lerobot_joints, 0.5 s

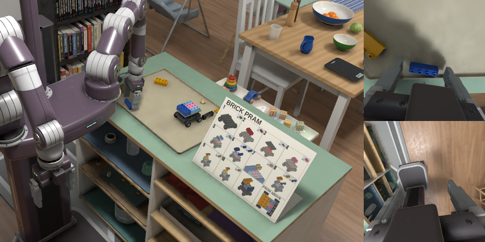R joints 1 -1 28 117 -2 37 0, 348 -220 267, 0 0 -100, 0 -100 0, 94. L joints 119 54 18 101 -23 12 -22, -119 459 35, -3 -10 -99, 96 -29 0, 87. Torso joints 779. Base. Camera 1178 -671 1283, -51 60 -61, 70 71 11
{"right_j1.pos": 1.4, "right_j2.pos": -1.4, "right_j3.pos": 27.9, "right_j4.pos": 116.8, "right_j5.pos": -1.6, "right_j6.pos": 36.6, "right_j7.pos": -0.2, "right_grip.pos": 100, "left_j1.pos": 118.8, "left_j2.pos": 54.1, "left_j3.pos": 18.4, "left_j4.pos": 101.1, "left_j5.pos": -23.4, "left_j6.pos": 12.4, "left_j7.pos": -22.4, "left_grip.pos": 93, "t1.pos": 778.6, "forward.pos": 0.0, "left.pos": 0.0, "turn_left.pos": 0.0}

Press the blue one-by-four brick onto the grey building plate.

{"right_j1.pos": 1.4, "right_j2.pos": -1.4, "right_j3.pos": 27.9, "right_j4.pos": 116.8, "right_j5.pos": -1.6, "right_j6.pos": 36.5, "right_j7.pos": -0.1, "right_grip.pos": 100, "left_j1.pos": 118.8, "left_j2.pos": 55.3, "left_j3.pos": 19.1, "left_j4.pos": 99.7, "left_j5.pos": -24.7, "left_j6.pos": 11.8, "left_j7.pos": -21.1, "left_grip.pos": 93, "t1.pos": 778.6, "forward.pos": 0.0, "left.pos": 0.0, "turn_left.pos": 0.0}
